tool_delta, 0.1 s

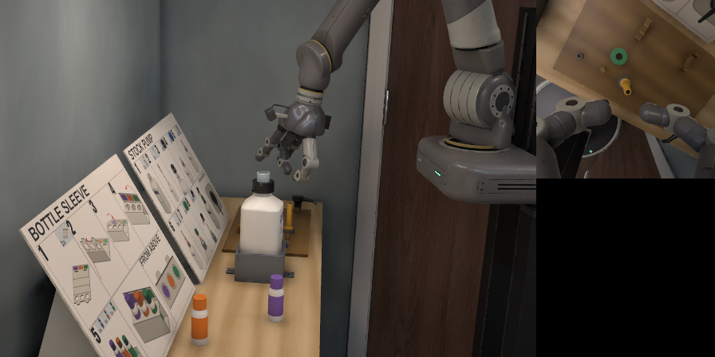R 68 425 1573, -18 98 -1, -41 -6 91, 27, tips 0 -27 157, 30 119 162, 0 24 160, -30 122 160. Camera 575, 1 27 96, 100 -3 0

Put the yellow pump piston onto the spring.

R490508526499500500501t500500500i500503497m500500499r500503497
